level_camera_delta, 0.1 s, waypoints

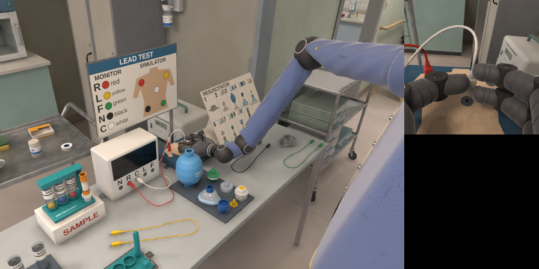R -61 781 1270, -64 24 73, 74 -5 67, 3, tips 0 -14 159, 15 10 161, -15 13 162. Base. Camera 862, 1 50 86, 100 -2 0

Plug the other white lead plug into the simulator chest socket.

R500510500500500500497t500518488i500486491m500484491 B500501500
